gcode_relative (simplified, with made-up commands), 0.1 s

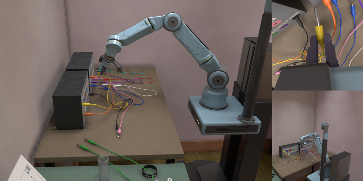R 713 -75 169, 39 -15 -91, -36 -93 0, 12. Base. Camera 621 1401 748, -6 -90 -43, -100 7 1

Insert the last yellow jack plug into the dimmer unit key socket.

G91 G1 X-0.9 Y-16.7 Z0.1 A0.0 B0.0 C1.9 S0.0
